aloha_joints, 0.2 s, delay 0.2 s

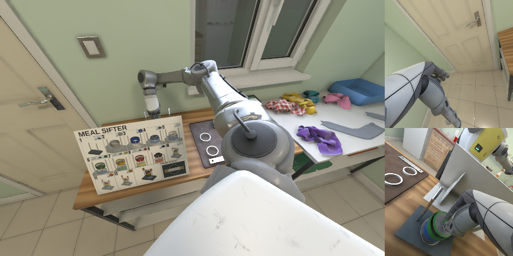R joints 71 61 -85 55 -54 100 42, 600 -376 130, 0 0 -100, -80 60 0, 0, tips 17 39 134, 18 62 136, 7 49 68, -11 47 60. L joints 14 81 20 132 80 -94 42, 490 449 372, 0 0 -100, -100 0 0, 104, tips 9 10 133, 25 -112 135, 6 -113 135, -11 -113 131. Torso joints 705. Base. Head -51 45. Camera 106 -63 626, 44 -55 -71, -78 -62 0
[0.246, 1.416, 0.354, 2.309, 1.397, -1.644, 0.738, 1.00, 0.009, 0.010, 0.133, 0.025, -0.112, 0.135, 0.006, -0.113, 0.135, -0.011, -0.113, 0.131, 1.232, 1.059, -1.484, 0.957, -0.943, 1.743, 0.733, 0.00, 0.017, 0.039, 0.134, 0.018, 0.062, 0.136, 0.007, 0.049, 0.068, -0.011, 0.047, 0.060, 0.705, 0.000, 0.000, 0.000, -0.898, 0.787]

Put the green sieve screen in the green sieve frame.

[0.246, 1.416, 0.354, 2.309, 1.397, -1.644, 0.739, 1.00, 0.009, 0.010, 0.133, 0.025, -0.112, 0.135, 0.006, -0.113, 0.135, -0.011, -0.113, 0.131, 1.228, 1.062, -1.484, 0.961, -0.944, 1.740, 0.731, 0.00, 0.017, 0.048, 0.131, 0.019, 0.053, 0.132, 0.007, 0.048, 0.068, -0.011, 0.047, 0.060, 0.705, 0.000, 0.000, 0.000, -0.895, 0.786]
